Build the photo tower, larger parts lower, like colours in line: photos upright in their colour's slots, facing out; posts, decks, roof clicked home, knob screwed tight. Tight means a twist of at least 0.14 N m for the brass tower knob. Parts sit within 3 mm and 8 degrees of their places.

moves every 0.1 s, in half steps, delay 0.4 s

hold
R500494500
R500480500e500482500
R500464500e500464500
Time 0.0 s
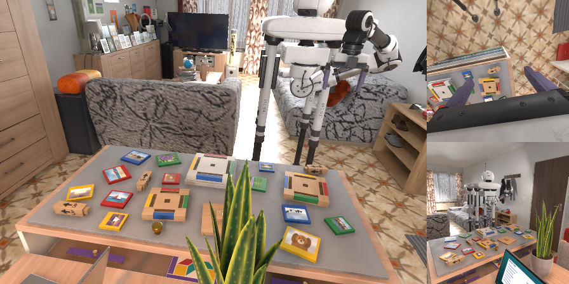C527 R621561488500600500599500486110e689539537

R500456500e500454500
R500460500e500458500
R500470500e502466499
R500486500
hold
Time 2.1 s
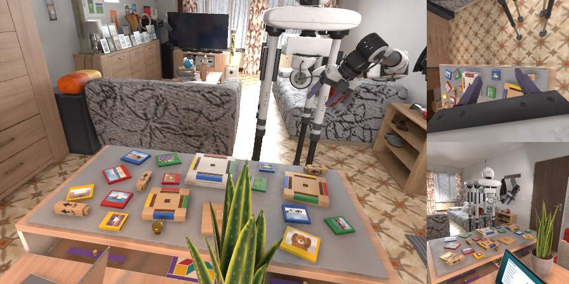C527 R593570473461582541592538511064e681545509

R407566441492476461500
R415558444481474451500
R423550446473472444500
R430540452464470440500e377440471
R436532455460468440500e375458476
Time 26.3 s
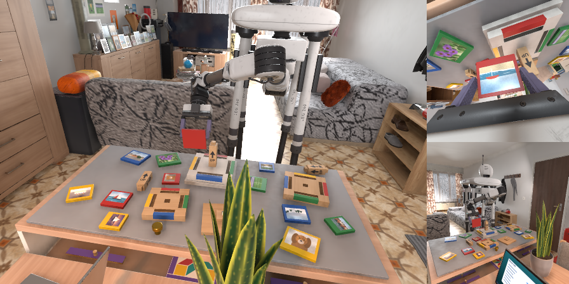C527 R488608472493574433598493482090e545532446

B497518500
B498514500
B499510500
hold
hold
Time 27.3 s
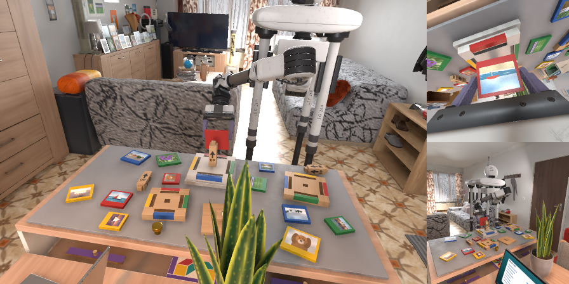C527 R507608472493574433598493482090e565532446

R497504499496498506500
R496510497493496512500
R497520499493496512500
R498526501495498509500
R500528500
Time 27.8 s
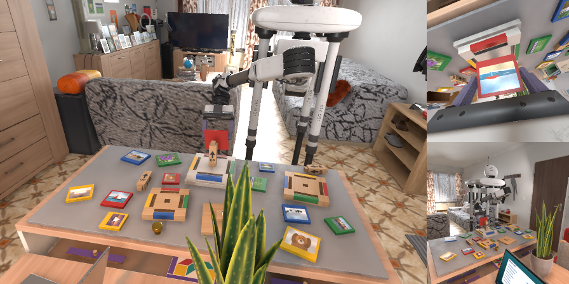C527 R507609472493574433598493482090e565532446

R500524500
hold
hold
R500500500
hold
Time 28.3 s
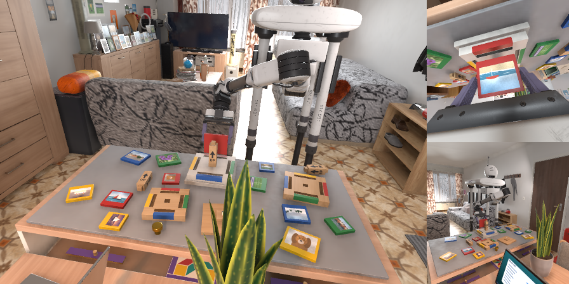C527 R507614472489570430599500484090e561534446

hold
R500502500
hold
R500506500
R500510500
R500512500
R500512500
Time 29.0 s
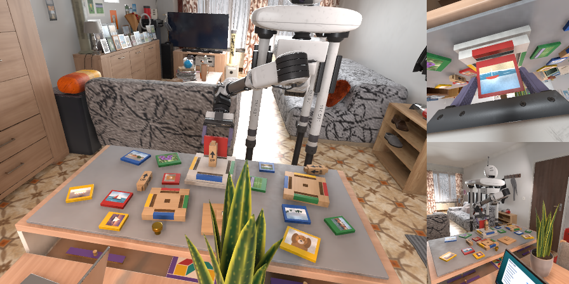C527 R507616471489570430599500484090e560536446

R500512500
R500514500
R500512500
R500510500
hold
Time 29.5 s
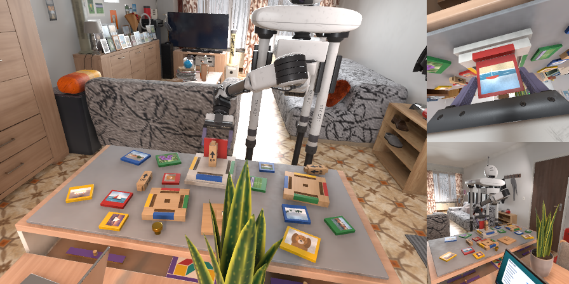C527 R507618471489570430599500484090e559537446

hold
R500502500500500500512
hold
hold
hold
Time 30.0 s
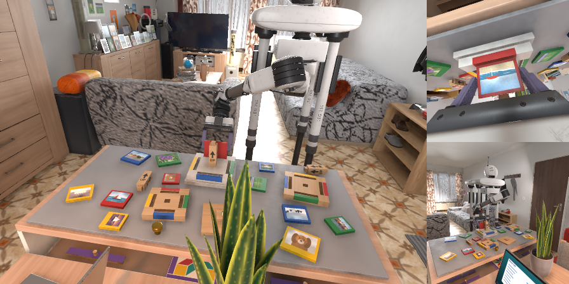C527 R507621471489570429599500484090e558539446

hold
hold
R501496502
R503486514
R501476529500496504500
R491472536503486516500
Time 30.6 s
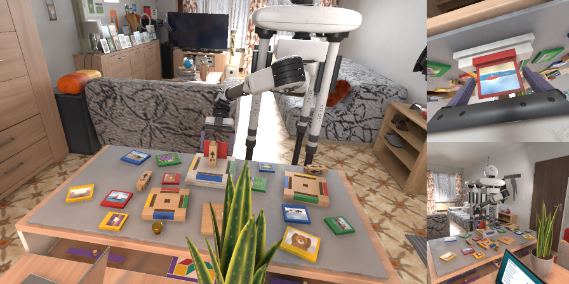C527 R507621471489570429599500484102e558539446

R475474532508472530500
R452486521513458545500e475514508
R432496511516448552503e470504512
R420500505516446557500e469512510
R417500503516446557500
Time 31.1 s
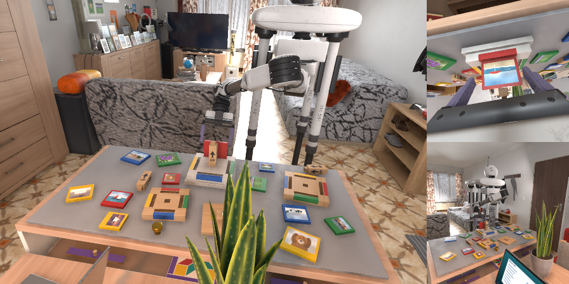C527 R506616477488570430599508491102e556538447

R416504501518444556500e467518514
R413502500518444556500e465508519
R412500503516444557500
R412500503516444557500
R413500500515444555500
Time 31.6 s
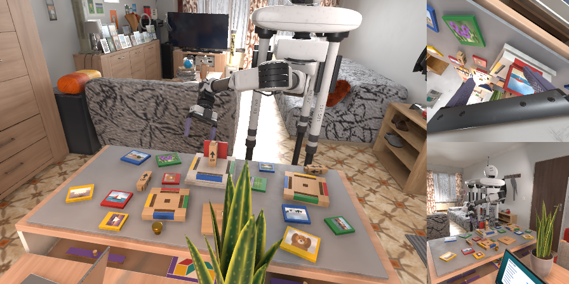C527 R487615480486574435578549539105e548543450

R413498500515444555500
R414498502515444555500
R414496502516444557500
R415496499516444557500
R415496499514444556500
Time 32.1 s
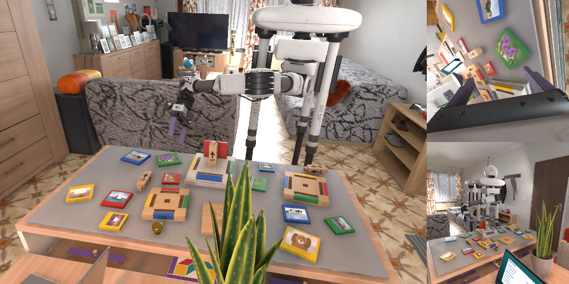C527 R464615480482576438518565574105e538549454

R418498500514446556500
R420500499515446557500
R425504496516446557500
R434512497515448555500
R452524497513458545500
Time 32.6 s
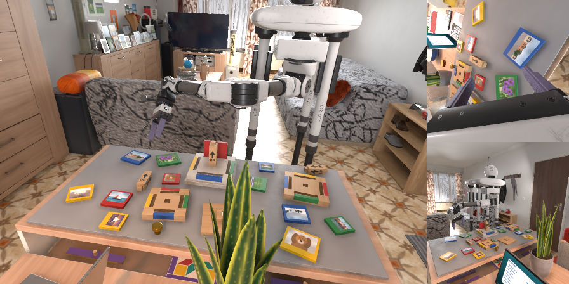C527 R442614481476575438449545574105e528559461

R472534498510470531500
R488536499505484515500
R497530499501496506500
R500518500
hold
